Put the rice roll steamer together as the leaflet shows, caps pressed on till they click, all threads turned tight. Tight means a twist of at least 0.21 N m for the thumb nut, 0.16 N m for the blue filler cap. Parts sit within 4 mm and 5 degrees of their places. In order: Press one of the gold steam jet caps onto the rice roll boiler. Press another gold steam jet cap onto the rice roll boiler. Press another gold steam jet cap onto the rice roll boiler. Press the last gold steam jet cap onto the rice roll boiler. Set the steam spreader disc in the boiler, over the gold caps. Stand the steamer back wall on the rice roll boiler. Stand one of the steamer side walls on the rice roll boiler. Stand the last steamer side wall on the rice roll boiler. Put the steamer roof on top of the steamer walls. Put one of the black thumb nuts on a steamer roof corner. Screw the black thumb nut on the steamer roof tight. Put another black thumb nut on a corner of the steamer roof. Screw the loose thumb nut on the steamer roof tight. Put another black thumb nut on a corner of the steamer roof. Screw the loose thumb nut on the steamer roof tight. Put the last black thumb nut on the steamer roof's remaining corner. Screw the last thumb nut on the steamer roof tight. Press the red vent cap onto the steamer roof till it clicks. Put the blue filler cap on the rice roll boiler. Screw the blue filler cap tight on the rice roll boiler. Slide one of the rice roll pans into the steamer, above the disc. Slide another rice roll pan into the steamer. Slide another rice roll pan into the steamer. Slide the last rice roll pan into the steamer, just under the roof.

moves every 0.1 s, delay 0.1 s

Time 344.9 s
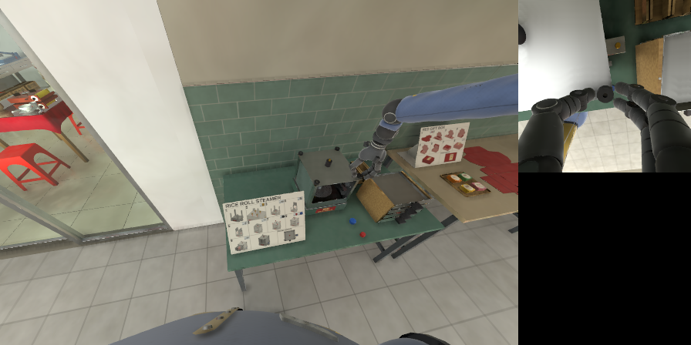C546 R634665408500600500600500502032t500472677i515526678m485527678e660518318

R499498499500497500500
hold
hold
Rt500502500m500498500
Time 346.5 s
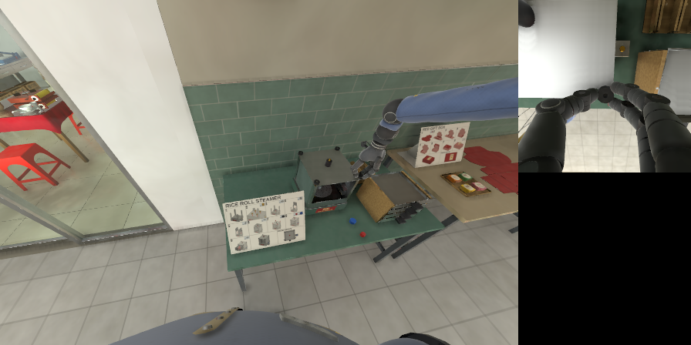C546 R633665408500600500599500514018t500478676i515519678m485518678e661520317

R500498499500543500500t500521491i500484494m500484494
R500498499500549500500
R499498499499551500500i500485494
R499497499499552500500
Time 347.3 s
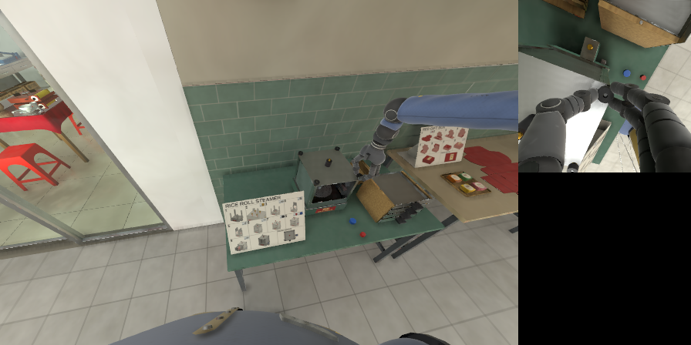C546 R633665408500600500539501408017t500478676i515518678m485517678e667532313

R498497498500552500500e503514499
R498497498500551499500
R498497498499551500500
R498497498499551500500e501513501
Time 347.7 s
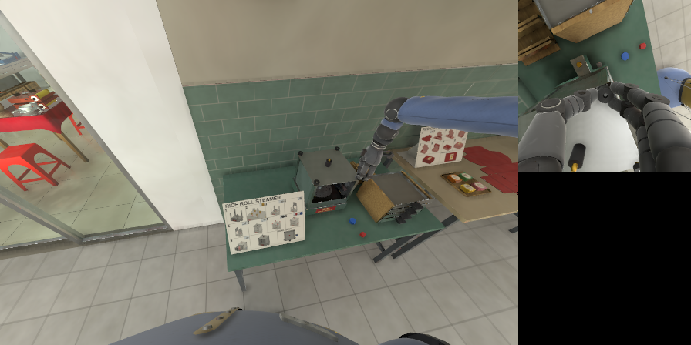C546 R633665408500600501465500406017t500478676i515518678m485517678e669538312

R497497498500550500500
R497497498500549500500
R497497499500549500500e501511500
R497497499499549500500
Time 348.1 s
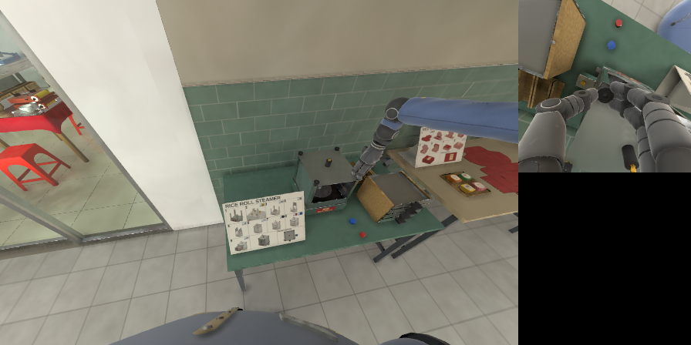C546 R633665408500600501411500454017t500478676i515518678m485517678e670543311

R497497499499549500500
R497497499500549500500e500510501
R497497500500549500500
R497497500500549501500
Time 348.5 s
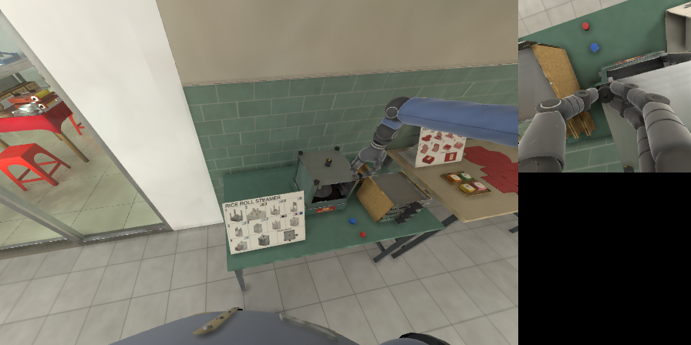C546 R633665408500600500403500524017t500478676i515518678m485517678e671546311

R497497500500549501500
R497497500500549500500e500508501
R497497500500549500500
R497496501500549500500
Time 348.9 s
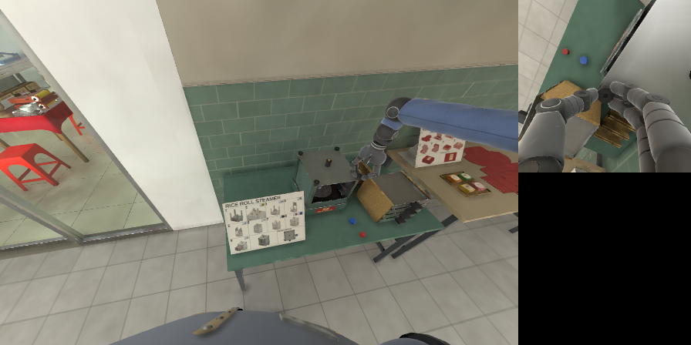C546 R633665408500600500442500582017t500478676i515518678m485517678e671550310

R498496501500549500500e500508502
R498497501500549500500e499506503
R498497501500546500500e498499503
R498496501500541500500
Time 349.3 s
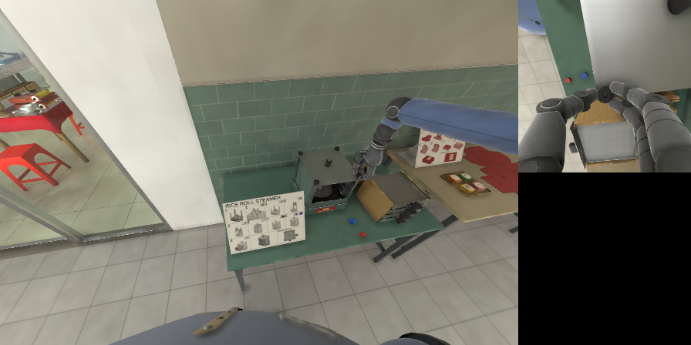C546 R633665408500600500510500599017t500478676i515518678m485517678e672553310

R498496501500527500500e496484505
Re496484505
R498496501501502500500
hold
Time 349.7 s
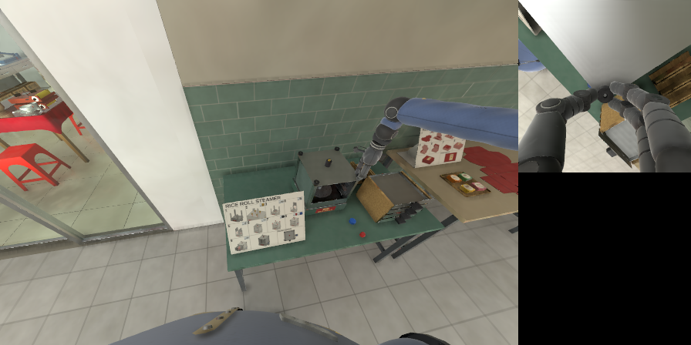C546 R633666408500600499549501587017t500478676i515518677m485517678e671549311

Rt500519492i500488495m500487495
Rt500509497i500494498m500494498
R499496500500498500500t500499500i500501500m500501500e498494503
R499496500500497500500t500498500i500502500m500502500e496491504
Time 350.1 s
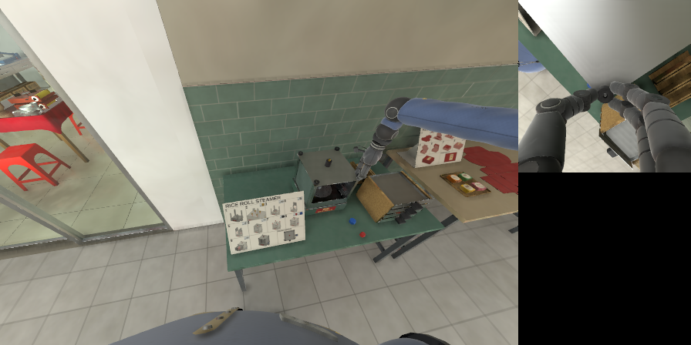C546 R633665408500600500550500587018t500478677i515518678m485517678e671549311

R498497500501495500500t500498500i500503500m500503500e497490503
R498498499501484500500t500498499i500504500m500504500
R499496499500468500500t500496499i500506500m500508500
R499500498500456499500t500496499i500505500m500506500e495493506
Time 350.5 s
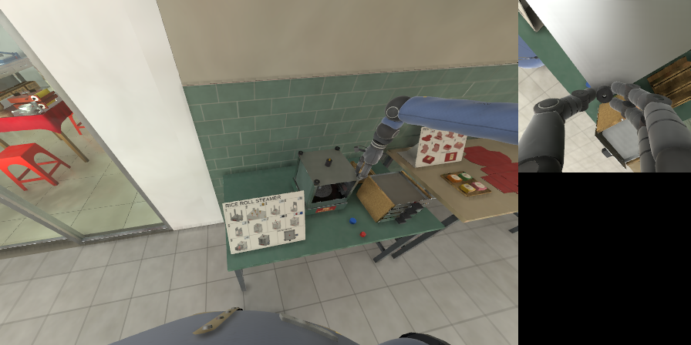C546 R633664408500600501540500592025t500474677i515521678m485520678e671544311

R499499499501451499500t500499500
R499498499501449500500
R499498498500449500500e495491505
R499497499500451500500e496493504
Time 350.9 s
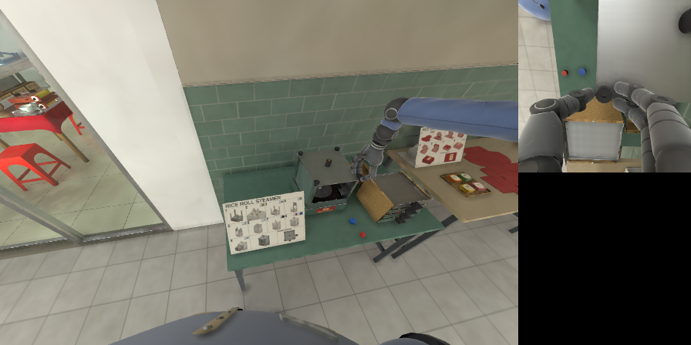C546 R633665408500600501472499596032t500471676i515526678m485526678e670541312

R498497499500453500500
R499498499500454500500
R498498499501452500500
R498499499501450500500e495492505
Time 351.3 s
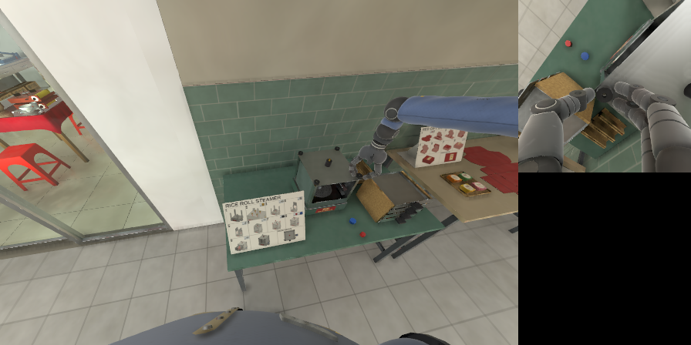C546 R633664408500600500417500555032t500472676i515526678m485526678e668537313

R499498499500449499500
R499498499500449499500
R499499498500449500500e494490505
R499498498501449500500
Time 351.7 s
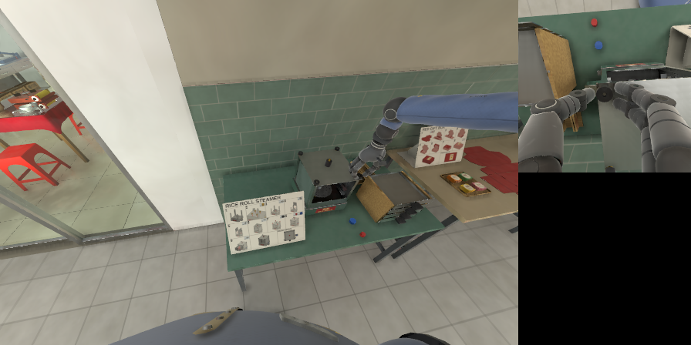C546 R633665408500600500401500485032t500472676i515526678m485526678e667533314

R499497499501449500500e493489506
R499498499501449500500
R498498500500449500500e491488507
R499499499500449500500
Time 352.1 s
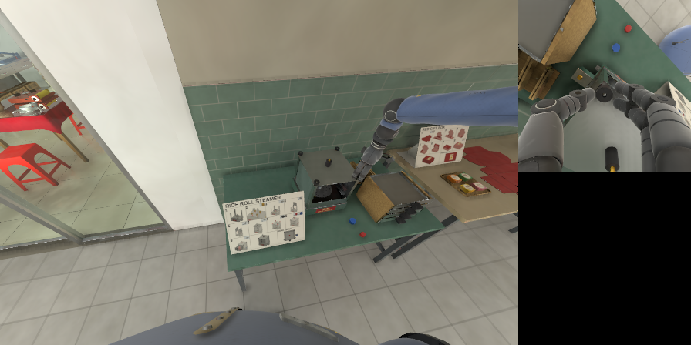C546 R633665408500600500438500421032t500472676i515526678m485526678e665527315

R499497499501449500500e490485507
R499498498501449500500
R499497498501449500500
R498498498500449500500
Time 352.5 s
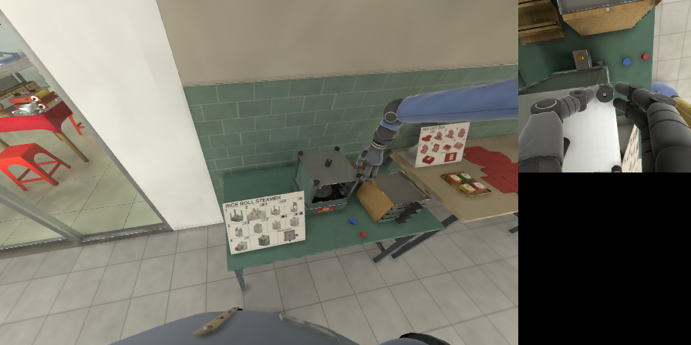C546 R634665408500600500508500400032t500472676i515526678m485526678e661520317

R499498499500450500500
R499499499501450500500
R499498499501451500500e495497504
R499498499501451500500e498502503
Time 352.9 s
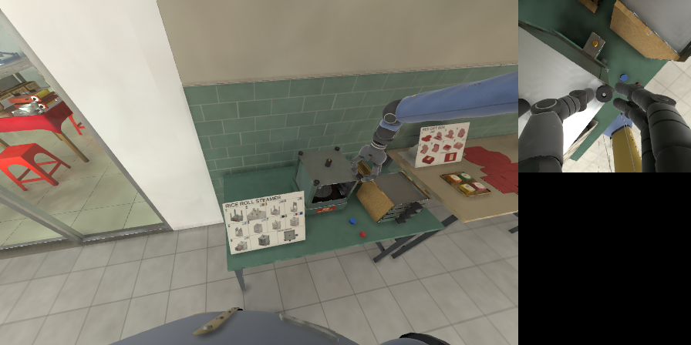C546 R633665408500600500573500432032t500472676i515526678m485526678e657514319

R499498499501453500500e501507502
R499498499500457500500e505513500
R499499499500463500500e509520498
R499499499500478500500
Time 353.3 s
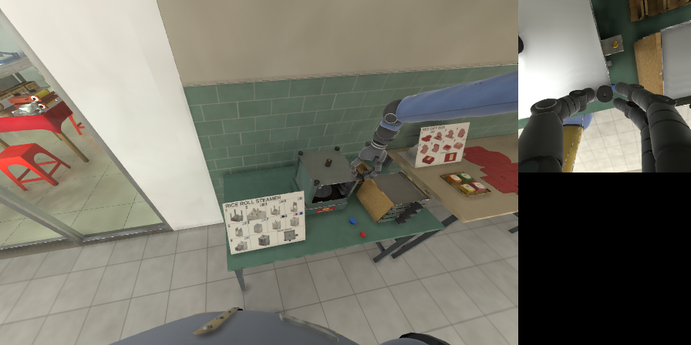C546 R634665408500600500600500493032t500472676i515526678m485526678e658515319

hold
R498498499500499499500
R498498498
hold
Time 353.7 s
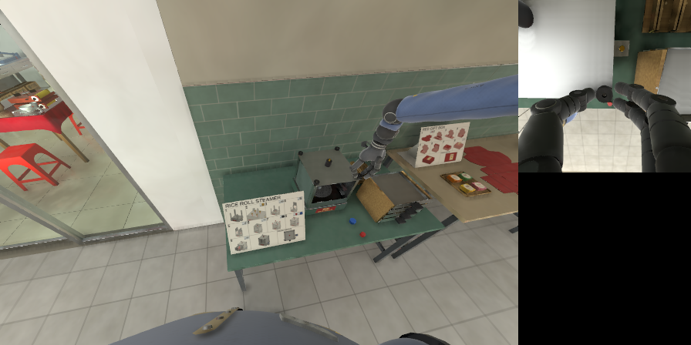C546 R633665408500600500599500513032t500472676i515526678m485526678e659518318

hold
hold
hold
R499499499
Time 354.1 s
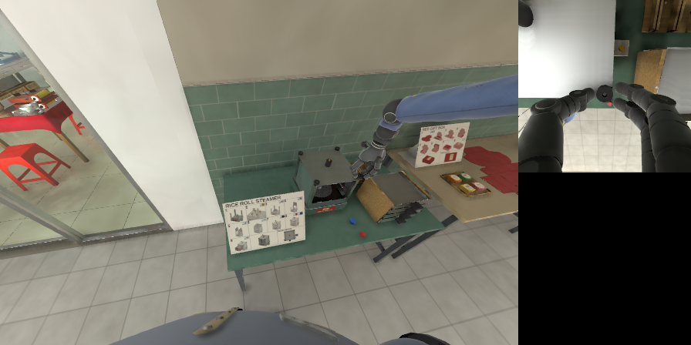C546 R633665408500600500599500513032t500472676i515526678m485526678e659518318

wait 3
Rt500504500i500496500m500495500
hold
Rt500504500i500496500
Rt500499500i500496500m500495500
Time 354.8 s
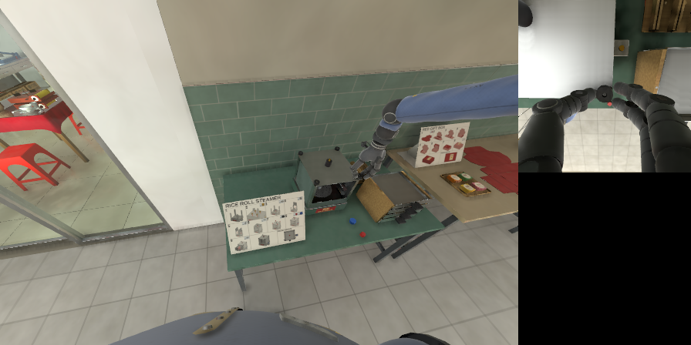C546 R634665408500600500599500513027t500474676i515523678m485523678e659518318

Ri500496500m500495500
Ri500496500m500495500
Ri500495500m500495500
Rt500501500i500499500m500499500
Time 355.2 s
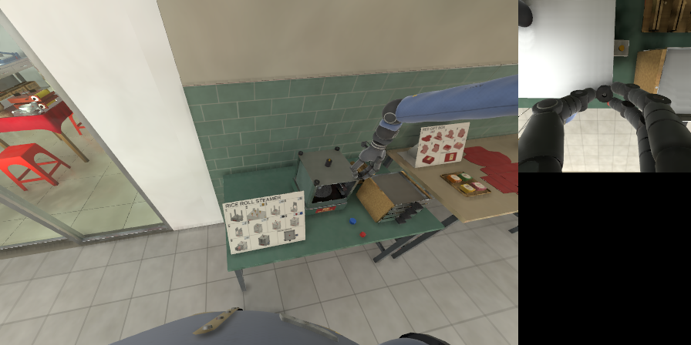C546 R634665408500600500599500513023t500473677i515520678m485518678e659518318

Rt500509498i500495498m500494498
Rt500517494i500489495m500489495
Rt500521491i500485493m500484493
Rt500520492i500485494
R499497499500510500500i500484494m500484494e507516498
R499497499500527500500t500517494i500486495m500486495
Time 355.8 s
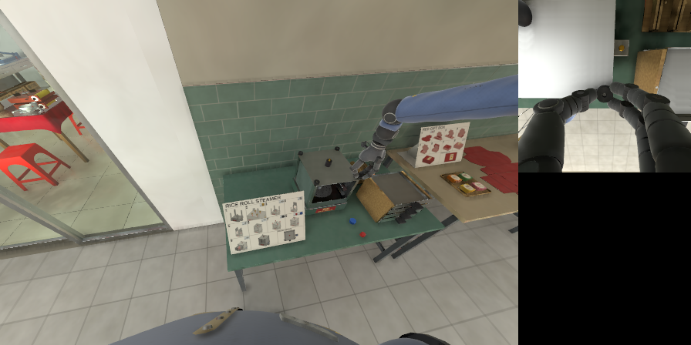C546 R634665408500600500599500513018t500476676i515518677m485516677e659518318

R499497499500542500500t500514495i500488496m500488496
R499497499500549500500m500489496
R499497499500551500500t500518493i500486495m500486494e507517497
R499497499500551500500t500520492i500484494m500485494
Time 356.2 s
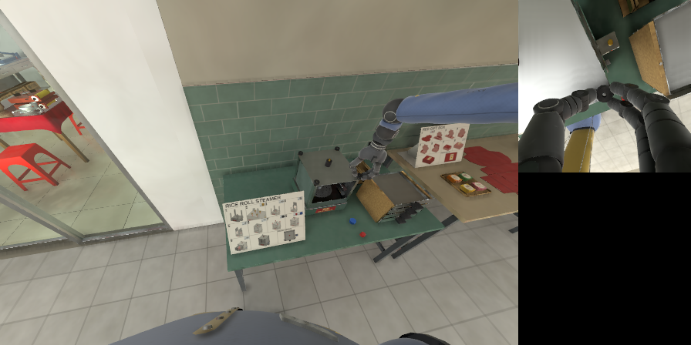C546 R633665408500600500592500461019t500476676i515518677m485516678e664525316

R499497499500552500500
R499497499500552500500e504515499
R499497499500551500500
R499497499500552500500
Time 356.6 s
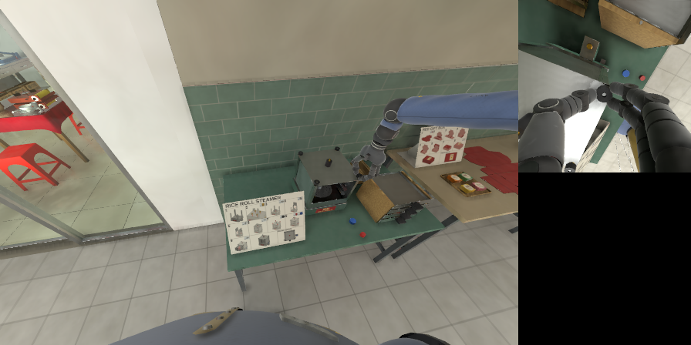C546 R633665407500600500541500409018t500476676i515517677m485515678e666531314

R500497499500552500500
R500497499500552500500e502513500
R500497499500552500500
R499497499499551500500
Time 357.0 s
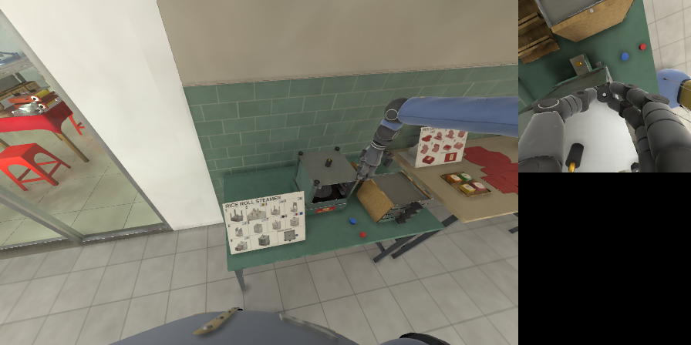C546 R633665408499600500467500406018t500476676i515517678m485516678e669537312

R500497499499551500500e500513502
R500497499500551499500
R500497498500550499500
R499497498500550500500e501511500
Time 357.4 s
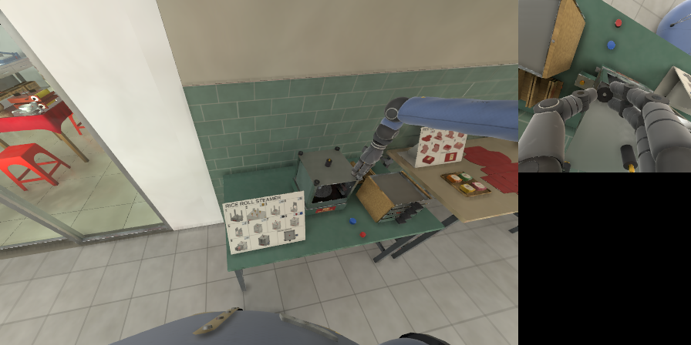C546 R633665408500600500412500453018t500477676i515518678m485516678e670541311

R499497498500549500500
R499497498500549500500
R499497498499549500500e501510500
R499497498499549500500
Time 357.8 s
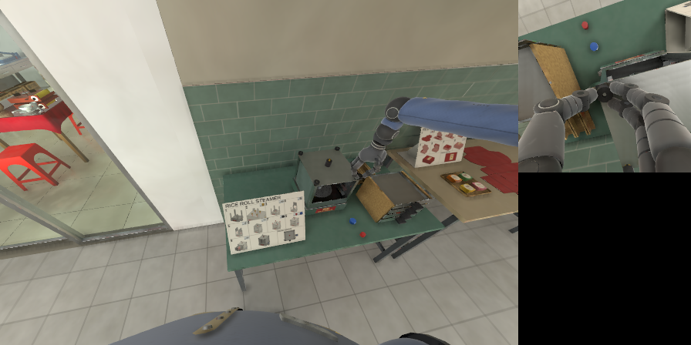C546 R633665408500600501403500524018t500477676i515518678m485516678e671546310

R499497498499549500500
R499497498500549500500e501508500
R499497498500549500500
R498497498500549500500
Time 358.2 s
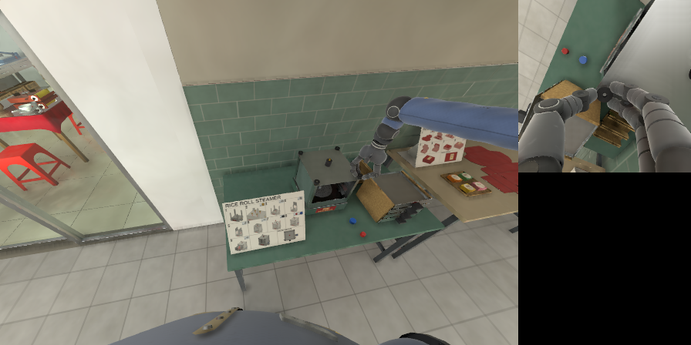C546 R634665408500600500442499582018t500477676i515518678m485516678e672549310

R498496498499549500500
R498497499499549500500
R498497499500546500500e498495503
R498496499500541500500e496481505
